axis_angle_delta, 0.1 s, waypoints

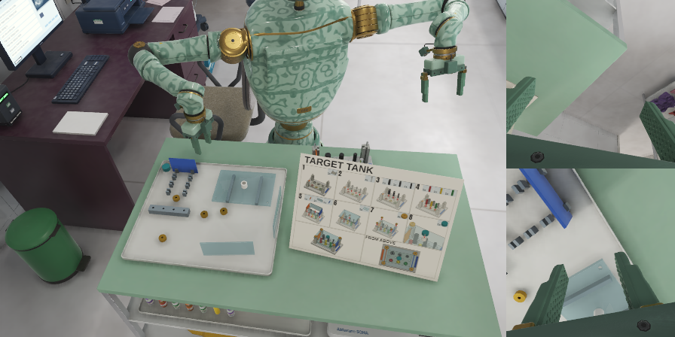R 330 -414 136, 2 1 -100, -74 67 -1, 50. L 428 378 231, 38 0 -92, 0 100 -1, 110. Base. Camera 1342 -380 1056, -68 9 -73, 21 97 -8

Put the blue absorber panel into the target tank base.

right position: -2.0 -6.7 -0.1; rotation: -0.03 -0.01 1.00 11.8
left position: 0.0 0.0 0.0; rotation: 0.44 0.71 -0.55 0.6
base: 0.0 0.0 0.0
